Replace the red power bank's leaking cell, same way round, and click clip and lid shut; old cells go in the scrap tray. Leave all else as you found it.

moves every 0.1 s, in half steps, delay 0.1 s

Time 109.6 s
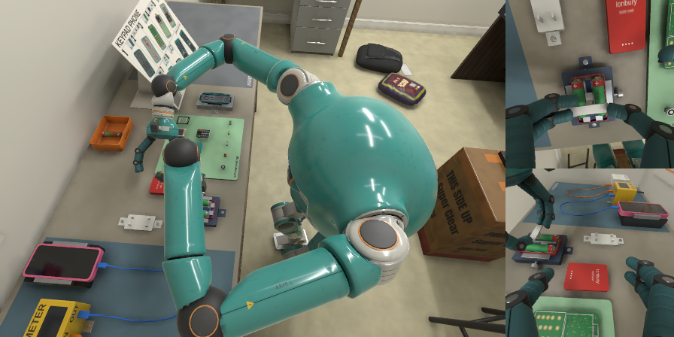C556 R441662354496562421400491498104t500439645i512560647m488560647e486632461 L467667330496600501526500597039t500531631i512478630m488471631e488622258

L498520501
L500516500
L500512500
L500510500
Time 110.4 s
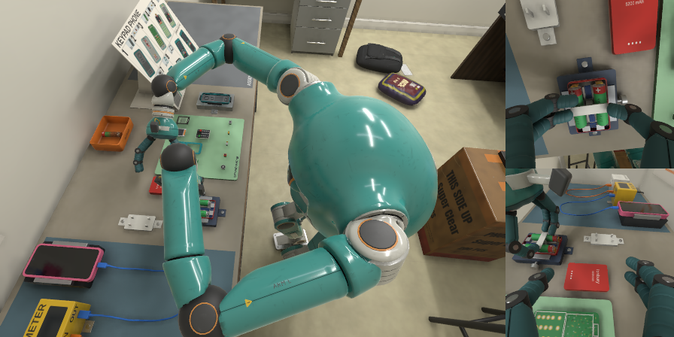C556 R441662354496562421400491498104t500439645i512560647m488560647e486632461 L466671330497600501526500597040t500531630i512478630m488471631e488625258

L499524498
L499522498
Lt500495499m500507500
hold
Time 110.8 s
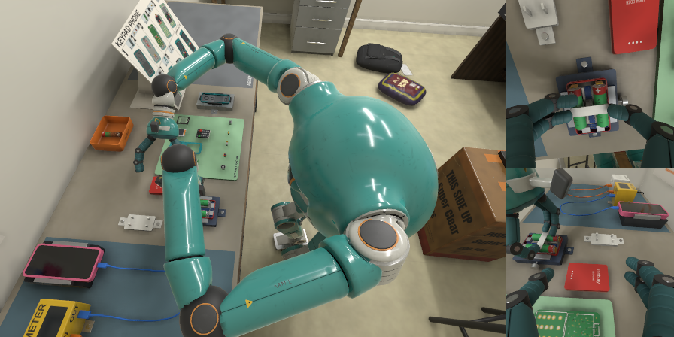C556 R441662354496562421400491498104t500439645i512560647m488560647e486632461 L466672331497600501526500597040t500531629i512478630m488470629e488625258

hold
L499510498t500497500m500504501
L499500498t500500501m500500501
L499500498t500502500i500498500m500498500
L500500500t500503500i500497500m500497502
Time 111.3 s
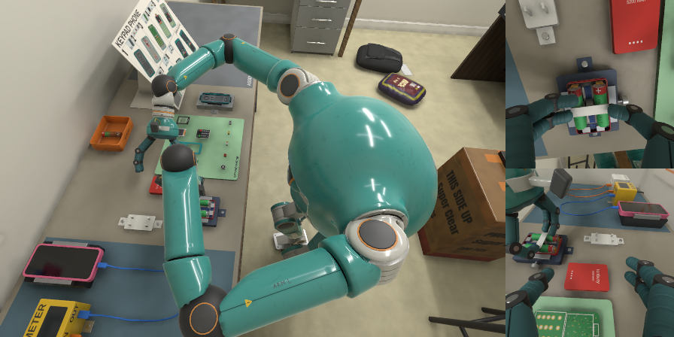C556 R441662354496562421400491498104t500439645i512560647m488560647e486632461 L466672330498600500526500597040t500532629i512478630m488471630e488625258

Lt500504501i500495500m500495504
Lt500504503i500491503m500495505
Lt500502503i500491504m500498502
Li500493503
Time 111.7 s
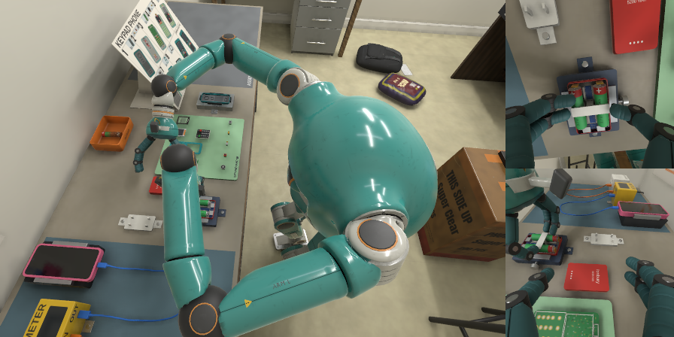C556 R441662354496562421400491498104t500439645i512560647m488560647e486632461 L466672330497600501525500597050t500536631i512471631m488466634e488625258

Lt500499501i500496502
R499502498 L500498500
R503516490 L500486500i500499500
R504532483e493510494 L500472500
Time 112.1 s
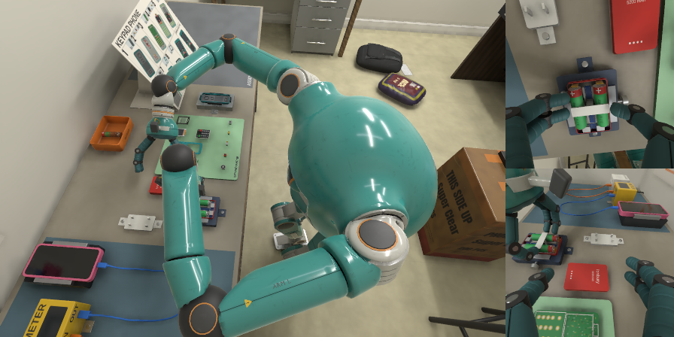C556 R441662354496562421400491498104t500439645i512560647m488560647e485633461 L466671330497600501526500597052t500535632i512466634m488466633e488624258

R506538481 L499460498502498506500
R504536483 L500452496503498514500
R504532488 L497456482506500521500
R502530493 L491466465505500526500
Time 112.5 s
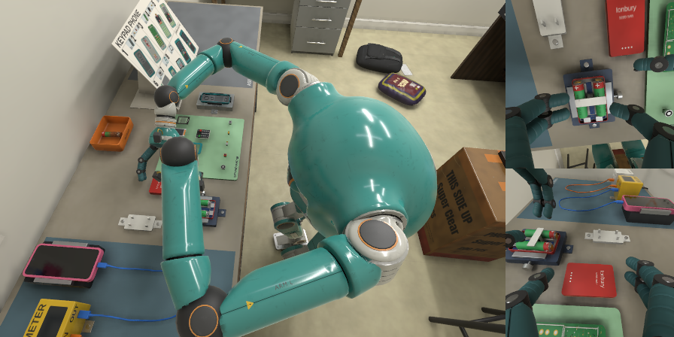C556 R442670350496561421400491498104t500439645i512560647m488560647e484636459 L466662330490599502525500597052t500535632i512466633m488466633e489619255

R500526496 L484478440507498530500
R499522498 L477484421508498533500
R500518500 L474488414508498533500
R500514500t500506500i500496500m500496500 L474490414509498535500
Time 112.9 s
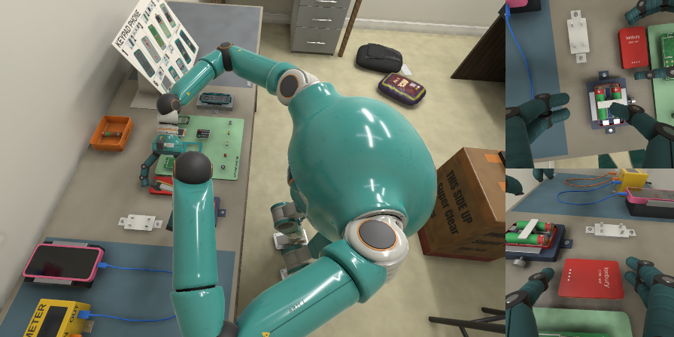C556 R442675349496561421400491498104t500439645i512560647m488560647e484639459 L461657315467594508524501597052t500535632i512466633m488466633e499619236

Rt500514500i500488500m500488500 L475490415509498535500
Rm500488500 L475490415508498533500
Rt500509500i500488500m500488500 L476492417508498533500e592498427
Rt500493500i500488494m500501500 L478492423507498531500
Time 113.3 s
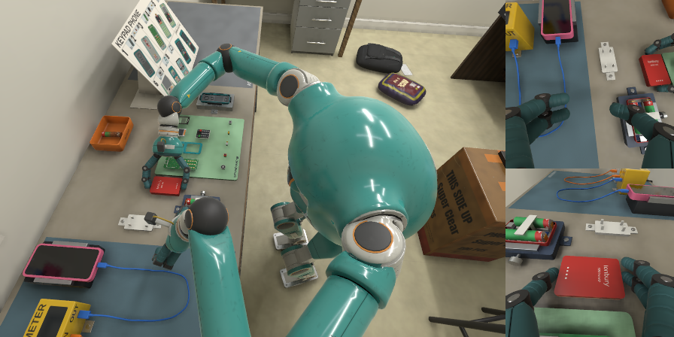C556 R442676349496561421400492498085t500449645i512550647m488552646e484639459 L456655297444582513522500598052t500535632i512466633m488466633e519620218

Ri500488490m500501500 L481492430507498530500
Rt500496500i500489488m500499500 L483494442505498524500
Rt500512500i500495501m500489500 L486496456504498518500
Rt500527499i500491502m500479499 L489496470503500514500
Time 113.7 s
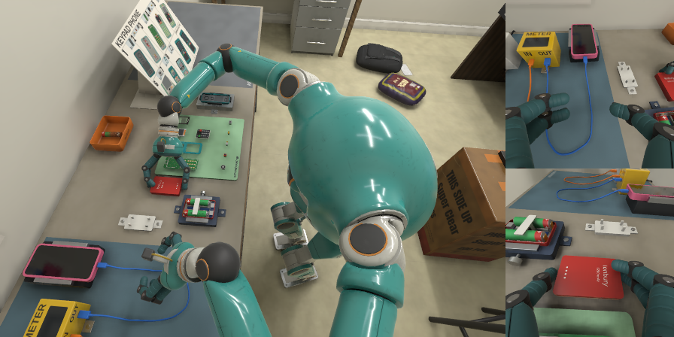C556 R442676349496561421400492498080t500445646i512535637m488550646e484639459 L451653282427567515520500598052t500535632i512466633m488466633e535619210

Rt500535496i500486500m500473498 L494498483
Rt500530496i500486496m500472497
Ri500491495m500468496
Rt500524497m500464496
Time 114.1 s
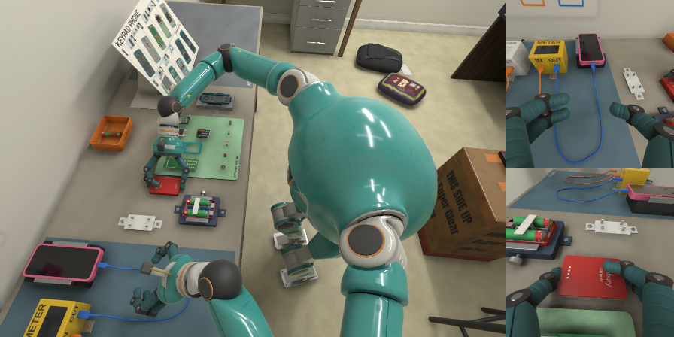C556 R442677349496561421400491498067t500454646i512522637m488554646e484639459 L450652279425565516521500598052t500535632i512466633m488466633e538619209

R500498500t500523497i500499499m500463496
R500486500i500501500
R502472499
R504458499
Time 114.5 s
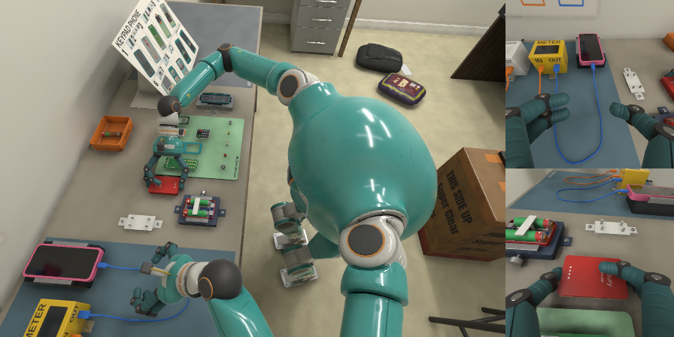C556 R442674349496561421400491498066t500454645i512520635m488554646e484638459 L450652279425565516521500598052t500535632i512466633m488466633e538619209

R507448495
R525452480
R549464465
R567480452
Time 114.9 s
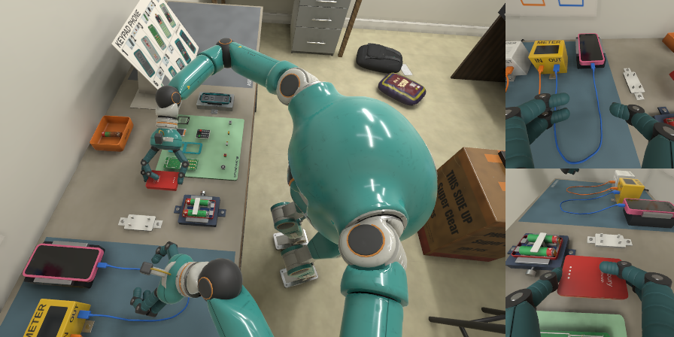C556 R446665346496562421400491498066t500454645i512521635m488554646e483633458 L450652280425565516521500598052t500535632i512466633m488466633e537619209

R578492445
R576498446
R567500452
R559502459
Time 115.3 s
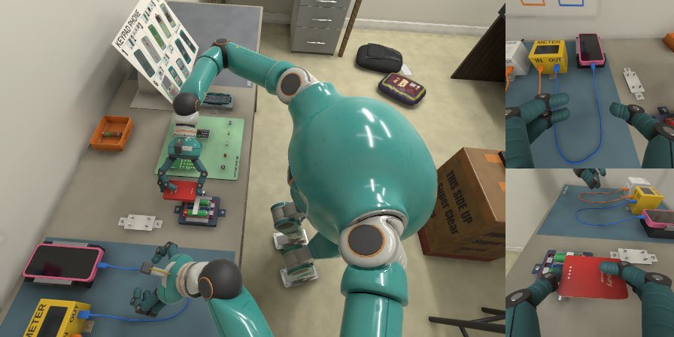C556 R464663334496562421400491498066t500454645i512521635m488554646e479634454 L450652279425565516521500598052t500535632i512466633m488466633e537619209

R546504468e482512479
R529512481e489512483
R514518491e497512493
R505516496
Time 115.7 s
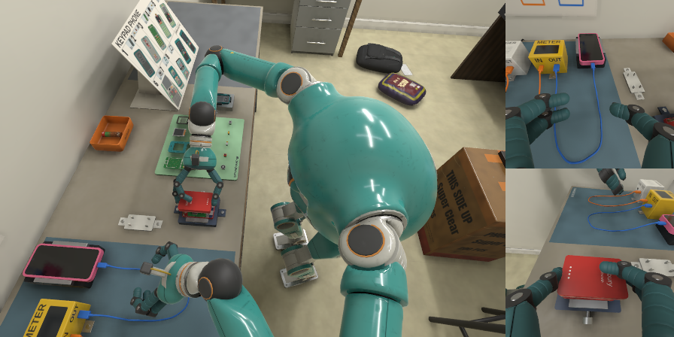C556 R471664329496562421400491498066t500454645i512521635m488554646e476637450 L450652279425565516521500598052t500535632i512466633m488466633e538618209

hold
hold
hold
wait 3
R498508501
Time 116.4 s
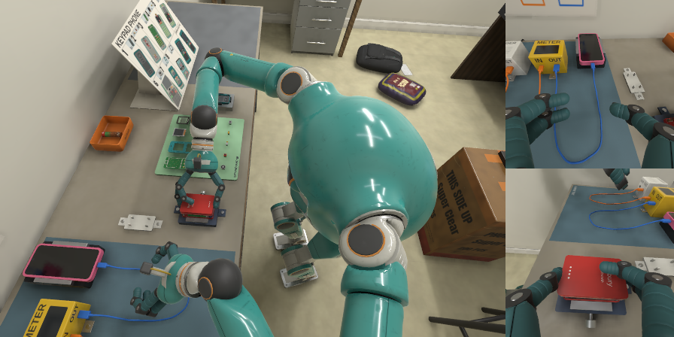C556 R471666329496562421400491498066t500454645i512521635m488554646e476638450 L450652280425565516521500598052t500535632i512466633m488466633e537619209

R496516501
R498518501
R498516501
R500516500
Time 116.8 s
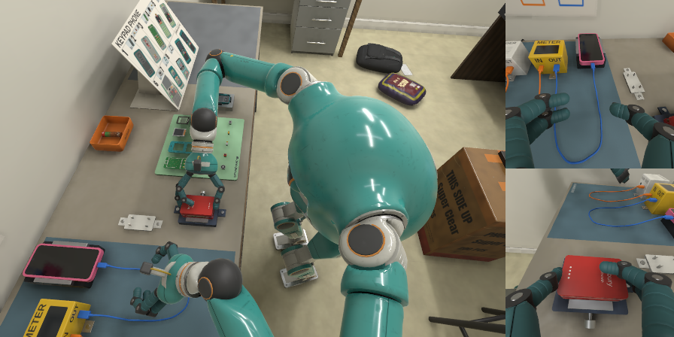C556 R471669329496561421400491498066t500454645i512521635m488554646e477640450 L450652280425565516521500598052t500535632i512466633m488466633e538619209

R500514500
R499514503
R499518503
R499518503
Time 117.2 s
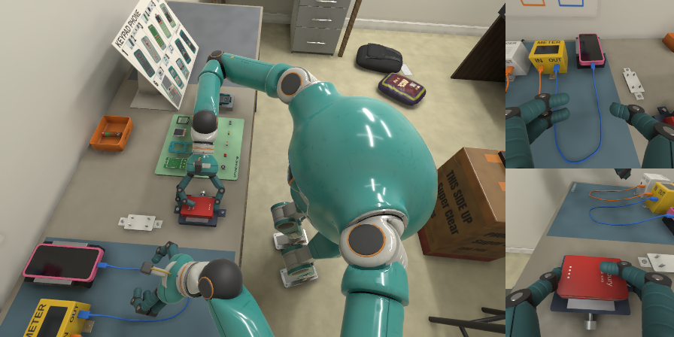C556 R471671329496561421400490498066t500454645i512521635m488554646e477641450 L450652279425565516521500598052t500535632i512466633m488466633e538619209

hold
hold
R498510501t500512499m500481500
R497504499t500501500m500500501
R496500500t500499500i500502500m500501500
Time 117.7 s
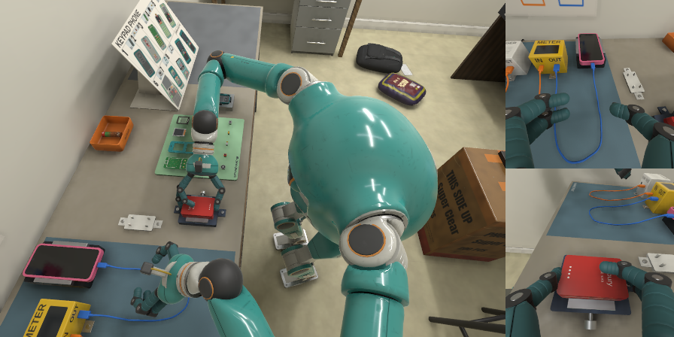C556 R471670329496561421400491498068t500453645i512521635m488555646e477641450 L450652279425565516521500598052t500535632i512466633m488466633e538619209

R494498500t500498500i500503500m500503500
R494498500t500497500i500505500m500503500
R494498500t500501500i500501500m500501500
R492500501t500493500i500512497m500508500 L500500500
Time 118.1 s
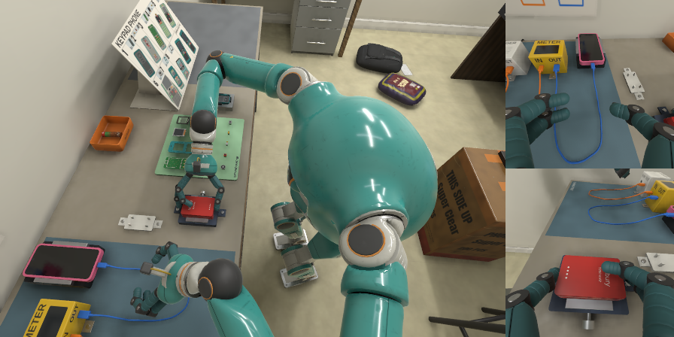C556 R470670329496562421400491498076t500448645i512525635m488557646e477640450 L450652280425565516521500598052t500535632i512466633m488466633e537619209

R492500501t500497500i500512498m500503500
Rt500489500i500524511m500511500
Rt500486499i500528513m500510500
Rt500486499m500507500
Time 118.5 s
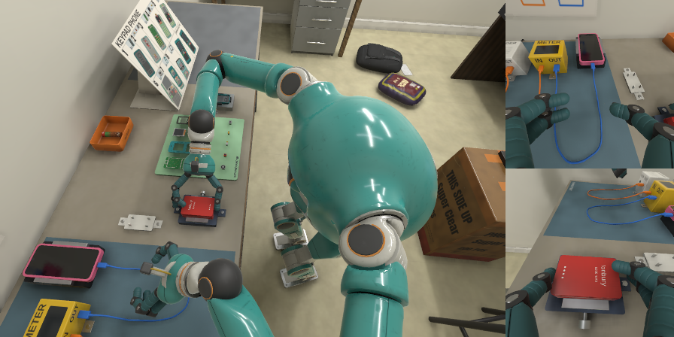C556 R469670329496562421400491498103t500437645i512548644m488568646e477640450 L450652280425565516521500598052t500535632i512466633m488466633e538619209

Rt500498500m500499500
Rt500506500m500495500
R500496500t500509501m500494500
R500480500m500494500
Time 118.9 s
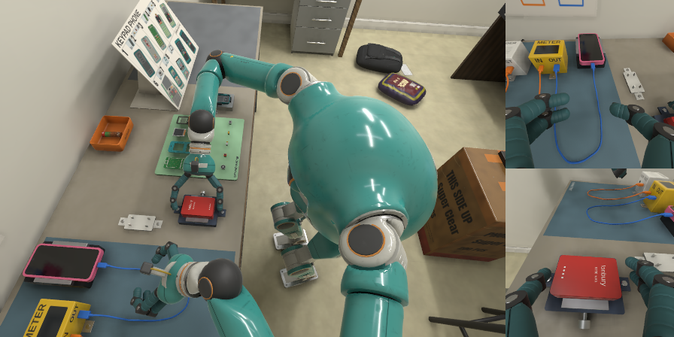C556 R469670329496562421400491498108t500437645i512559647m488565647e477640450 L450652280425565516521500598052t500535632i512466633m488466633e538619209

R499460503m500494500
R492442514
R483432528
R473438542
